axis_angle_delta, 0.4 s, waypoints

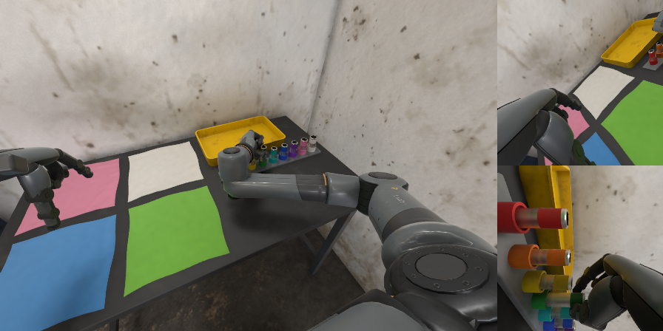R 613 -289 884, 12 -82 -56, 96 -3 26, 5, tips 16 33 123, 25 62 124, 6 45 64, -14 43 57. L 471 193 1023, 0 0 -100, -99 17 0, 71, tips 17 13 122, 29 -105 124, 6 -44 75, -13 -40 67. Base. Camera 127 -32 1310, 68 -28 -68, -38 -92 0

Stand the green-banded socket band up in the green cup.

right position: 0.0 0.0 -0.5; rotation: -0.92 0.39 0.00 0.5; gripper: 0.0; thumb: 0.5 2.0 -0.7; index: -0.2 -2.0 -0.8; middle: 0.0 0.0 0.0; ring: 0.0 0.0 0.0
left position: 0.0 0.0 0.0; gripper: 7.1; thumb: 0.0 0.0 0.0; index: 0.0 0.0 0.0; middle: 0.0 0.0 0.0; ring: 0.0 0.1 0.0
base: 0.0 0.0 0.0
